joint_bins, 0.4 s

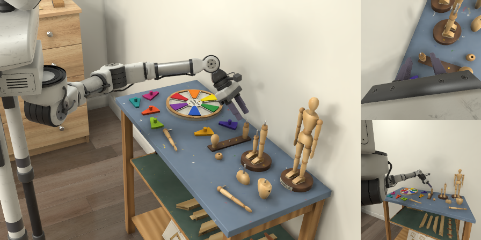R joints -57 80 78 68 79 63 39, 928 161 109, 49 -46 -74, -68 -73 0, 47. Torso joints 633. Base. Camera 360 -1217 993, 20 82 -53, 98 -21 4

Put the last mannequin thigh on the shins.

131 124 130 125 130 124 130 109 128 128 128 128
